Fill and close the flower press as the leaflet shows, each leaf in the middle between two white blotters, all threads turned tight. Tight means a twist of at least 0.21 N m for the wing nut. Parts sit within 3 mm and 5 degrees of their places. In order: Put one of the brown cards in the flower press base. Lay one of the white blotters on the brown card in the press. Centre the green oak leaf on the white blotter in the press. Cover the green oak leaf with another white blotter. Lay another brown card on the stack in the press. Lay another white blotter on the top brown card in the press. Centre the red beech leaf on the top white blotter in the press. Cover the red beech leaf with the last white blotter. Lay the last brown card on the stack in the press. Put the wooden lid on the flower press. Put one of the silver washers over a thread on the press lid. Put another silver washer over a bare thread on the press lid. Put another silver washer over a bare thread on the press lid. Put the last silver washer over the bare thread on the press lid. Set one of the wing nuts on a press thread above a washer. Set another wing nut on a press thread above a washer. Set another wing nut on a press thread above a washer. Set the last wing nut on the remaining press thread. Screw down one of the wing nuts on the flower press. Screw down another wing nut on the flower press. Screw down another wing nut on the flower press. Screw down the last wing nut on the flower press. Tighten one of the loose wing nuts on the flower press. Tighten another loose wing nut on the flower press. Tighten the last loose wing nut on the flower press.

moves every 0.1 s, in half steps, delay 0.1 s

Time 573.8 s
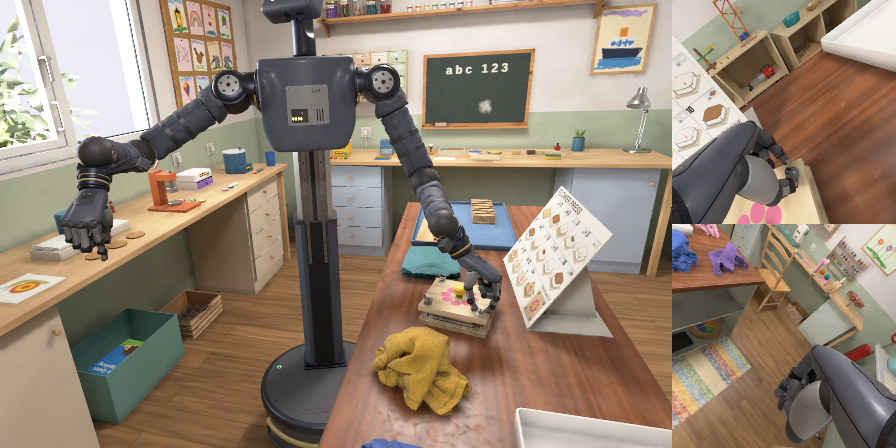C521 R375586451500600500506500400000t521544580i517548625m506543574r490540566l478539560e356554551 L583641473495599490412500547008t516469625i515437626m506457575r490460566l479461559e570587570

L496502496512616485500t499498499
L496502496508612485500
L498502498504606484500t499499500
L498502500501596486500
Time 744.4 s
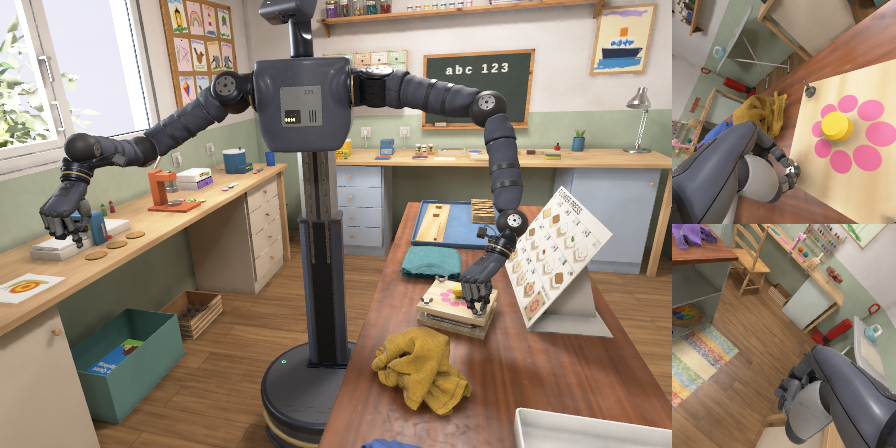C521 R351586470499600500489500401000t521544580i517548625m506543574r490540566l478539560e349554573 L581642472508596474596500528001t516465624i516442625m507456568r490459560l478460555e599531533

L500504498502540500500t499493498i501506499m500500499e487522489
L500504498504546500500t499490497i501509497m500500497r500499498l500500498
L502504498506542501500t499491497
L500504498504526500500t499494498i501504498m500500497r500499497
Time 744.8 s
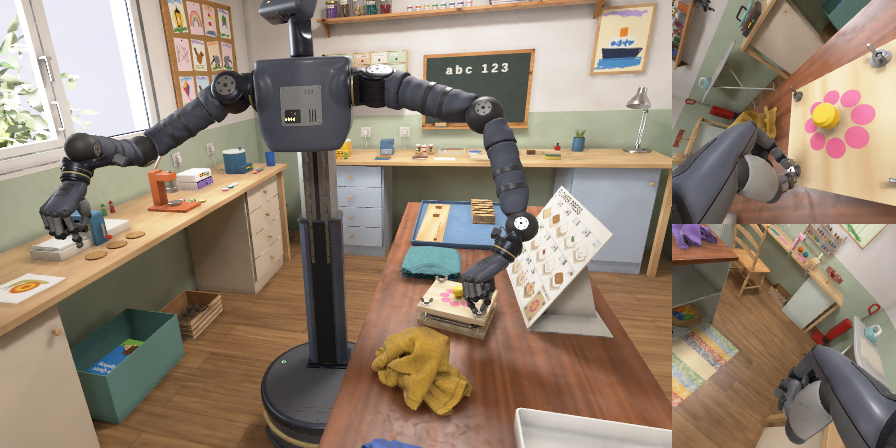C521 R351586470499600500489500401000t521544580i517548625m506543574r490540566l478539560e349554573 L581641472500597475600500501000t516463624i516445624m507456567r490458560l478459554e596534531

Lt500495499i501503499l501499498
Lr500500498
Lt499495499i500503500m500499499l500499499
L498506500500486500500t499496499i500502500
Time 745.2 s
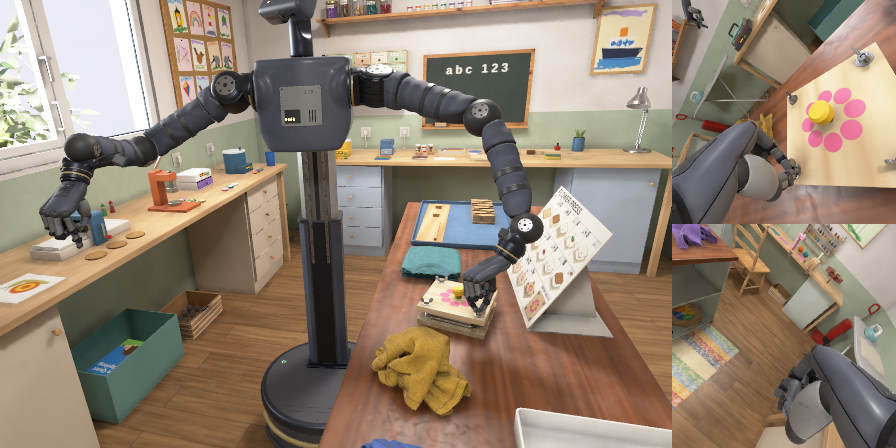C521 R351586470499600500489500401000t521544580i517548625m506543574r490540566l478539560e349554573 L581641472499597476600500494000t516461623i517447624m507456564r490458557l479459552e594536528

L494504499496444500500t499500499i499498500m500500502r500501502l500500501
L492498497494404499500t499507501i499492501m499502507r500501504l501501503
L494488497496386502500t499510501i498488502m499503507r500501508l500501505
L496482498502384502500m500500506r500501506l500501503
